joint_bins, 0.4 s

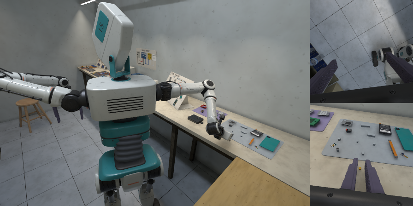R joints 93 83 120 120 144 107 -140, -100 -650 844, 28 -79 -55, -95 -33 -1, 18. L joints -5 112 4 138 104 -73 48, 288 328 914, 0 0 -100, 0 -100 0, 128. Torso joints 317. Base. Camera -705 82 1446, 86 -30 -42, -32 -95 2

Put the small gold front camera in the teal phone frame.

144 174 143 89 108 146 82 36 128 128 128 128 128 128 128 255 128 128 128 128
